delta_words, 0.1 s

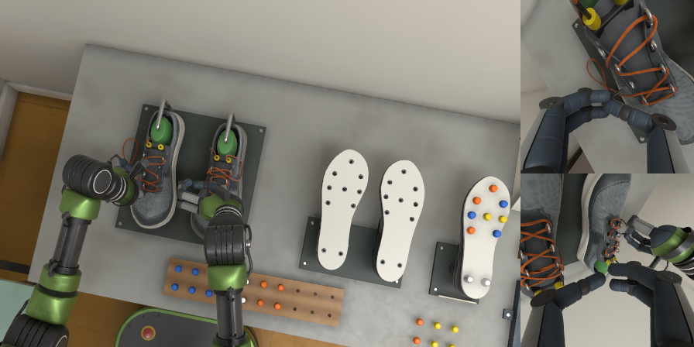R -175 1284 148, -65 57 51, -75 -58 -31, 3, tips 0 -11 130, 12 10 131, -12 9 131. L -332 1364 184, -9 92 39, 61 36 -70, 0, tips 0 4 129, 12 -5 132, -12 -4 131. Base. Camera 1452, -1 99 13, 100 1 0

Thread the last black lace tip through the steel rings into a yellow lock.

R right 0t500500500i500500500m500499500 L right 1 down 1 tipaway 1 cw 1 tipright 2t500497499i500502498m500503499 B500500500
